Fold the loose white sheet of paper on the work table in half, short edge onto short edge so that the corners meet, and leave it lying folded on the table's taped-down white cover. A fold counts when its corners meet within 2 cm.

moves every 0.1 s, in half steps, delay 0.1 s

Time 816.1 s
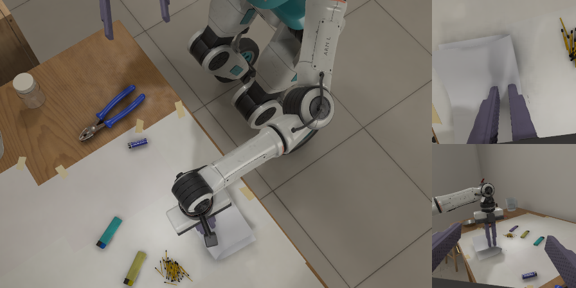C566 R447760437517507402405529486128e417766575 L486819340506600503414507449015e540757386

L503506500502500499500
L502504499
L499490498498500501500
L495476496496500505500
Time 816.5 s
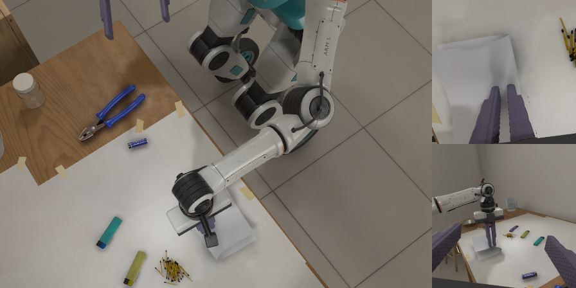C566 R447760437517507402405529486128e417766575 L486819340506600504414507449012e540757386

L489466491496500508500
L481462487496500508500
L476468487
L476478487500504503500
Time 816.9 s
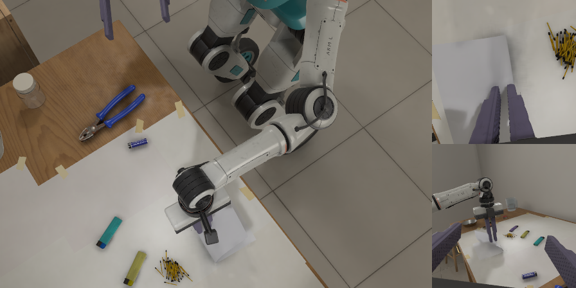C566 R447760437517507402405529486128e417766575 L484812338501600500414501449012e541755385

L484490492500526500500
L497496495500554500500
L500500500500576500500
L500500500498590501500
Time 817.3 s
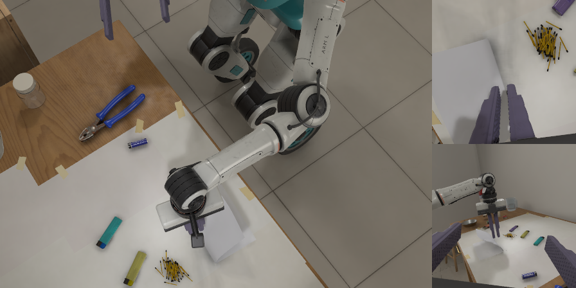C566 R447760437517507402405529486128e417766575 L480809336500600500405500468012e537752384

L500500500498598501500
L502500499500600500500
L500500500500596500500
L500500500500590500500
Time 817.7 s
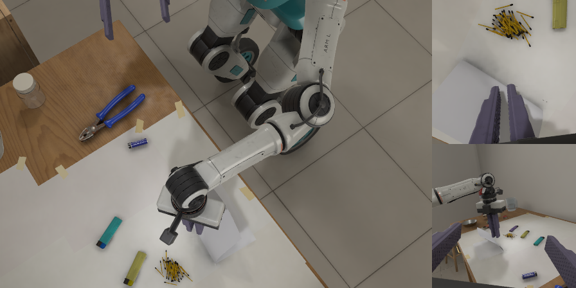C566 R447760437517507402405529486128e417766575 L481809336500600500407500538012e539750383

L500500500500578500500
L500500500500562500500e497502500
L500500500500536500500
hold
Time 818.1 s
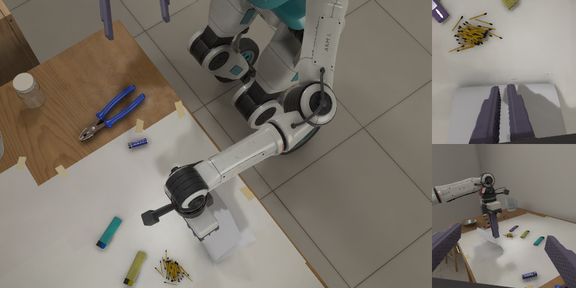C566 R447760437517507402405529486128e417766575 L481809336500600499444500583012e539749383

hold
L496518498
L492534496
L500538500
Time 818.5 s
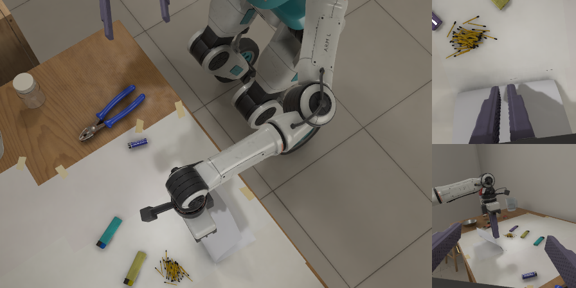C566 R447760437517507402405529486128e417766575 L480810336500600499449500586012e539750383

L509532506
L512526506
L509522506
L505518504
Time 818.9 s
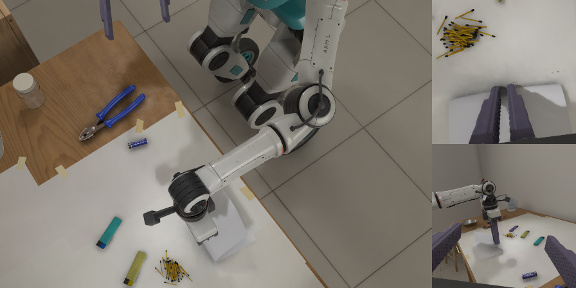C566 R447760437517507402405529486128e417766575 L481818337500600500449500586012e540753384

L503514500500500500520
L507512493
L511512485500500497539
L515512480
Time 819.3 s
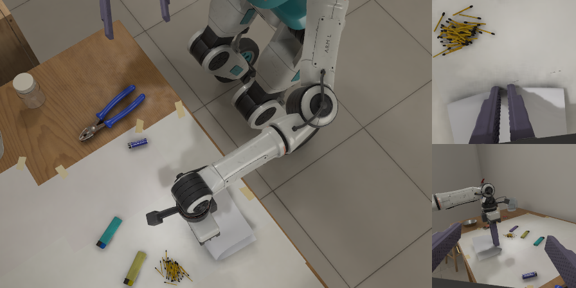C566 R447760437517507402405529486128e417766575 L482819337499600500449500586012e541753384

L513512481499500498540
L511512485499500498526
L510512486499500498511
L507512490
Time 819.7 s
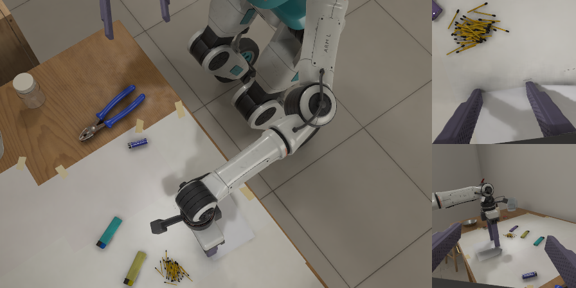C566 R447760437517507402405529486128e417766575 L484819333500600500448500586067e540752383

L505512494499500498508
L503512498500500500500
L499510506503500500524
L495510513
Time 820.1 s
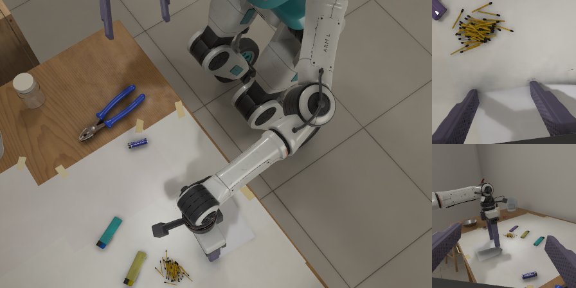C566 R447760437517507402405529486128e417766575 L485819331500600500448500586079e539751383

L491512519503500500525
L488510525
L491510521503500500505
L492510516
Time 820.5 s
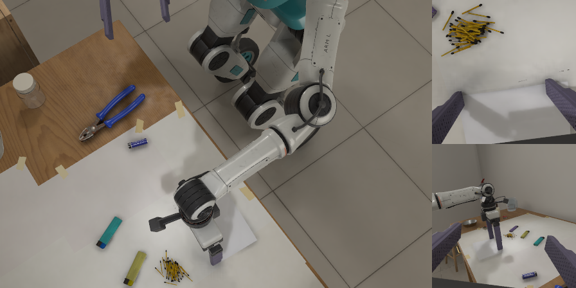C566 R447760437517507402405529486128e417766575 L483819335500600500448500586125e540752384

hold
L499510506504500502500
hold
hold
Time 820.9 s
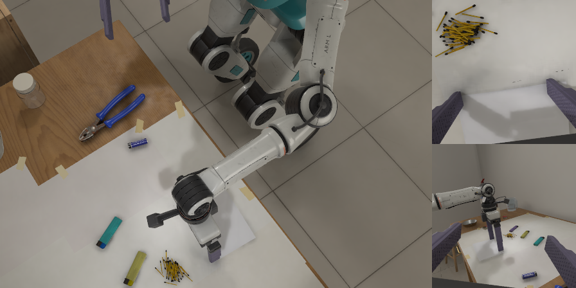C566 R447760437517507402405529486128e417766575 L482819336500600500448500586128e541753384

hold
L501484504
L502460506504500502500
L505438504496498512500
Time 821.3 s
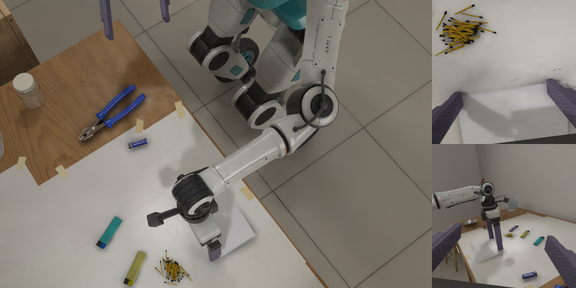C566 R447760437517507402405529486128e417766575 L482816337499600501449499586128e541753383

L509430506489498520500
L519434509486500525500
L521440512484500529500
L526444516484500529500
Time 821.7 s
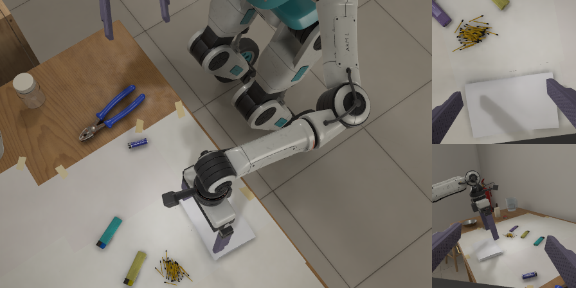C566 R447760437517507402405529486128e417766575 L485802338484598491448499586128e556750382

L530446518482500527500
L535452522484500529500
L539456524485500528500
L537462525486502525500
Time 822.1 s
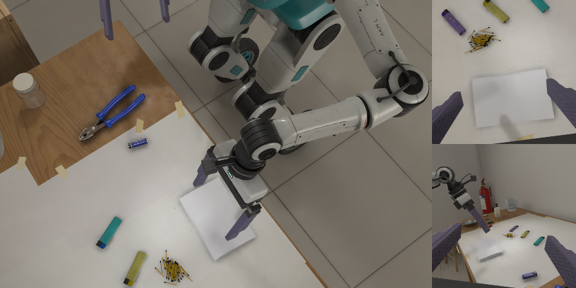C566 R447760437517507402405529486128e417766575 L492791343464591478448500585128e582740386

L534468527487502524500
L534476525488500521500
L534482520490500517500
L524490513495500511500
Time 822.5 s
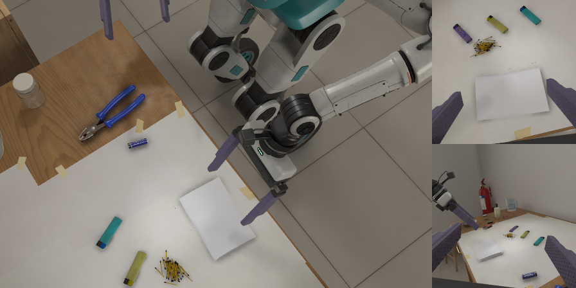C566 R447760437517507402405529486128e417766575 L500785348450581469448501586128e598708396

hold
hold
L499500498500500500500
L500500500
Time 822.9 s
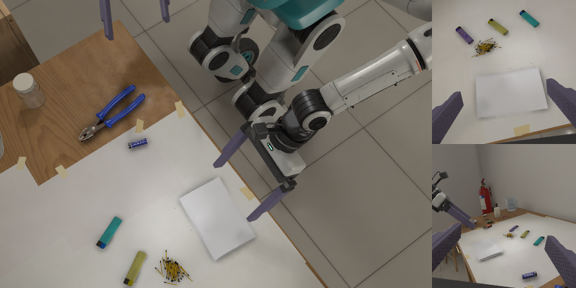C566 R447760437517507402405529486128e417766575 L502784349448579468448500585128e600702401

hold
hold
hold
hold
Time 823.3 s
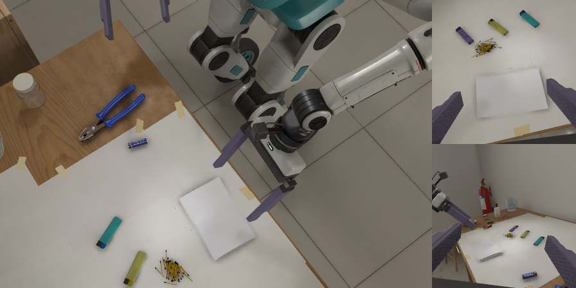C566 R447760437517507402405529486128e417766575 L502784349447579468448500585128e600702401

hold
hold
hold
hold
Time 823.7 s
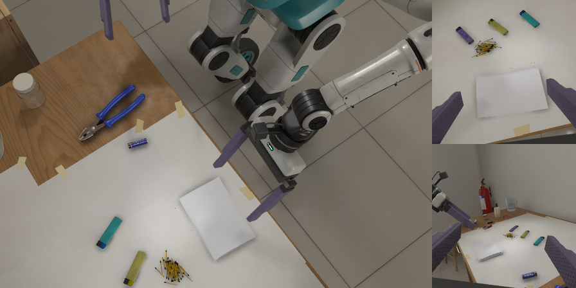C566 R447760437517507402405529486128e417766575 L502784349447579468448500585128e600702401

done
